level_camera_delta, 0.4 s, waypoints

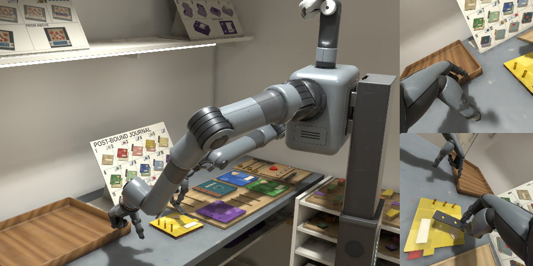R -68 726 1645, -5 100 -1, -96 -5 -27, 0, tips 16 37 123, 24 54 125, 6 44 64, -14 42 56. L -210 743 1445, 16 97 19, 78 0 -63, 64, tips 17 8 123, 29 -101 125, 6 -44 75, -13 -40 67. Base. Camera 806, 1 27 96, 100 -3 0

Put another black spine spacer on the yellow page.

R459503438500469500500t502513496i499486494m500500500r500500500 L500500500t500500501i500501501m500500500r500500500 B500500500
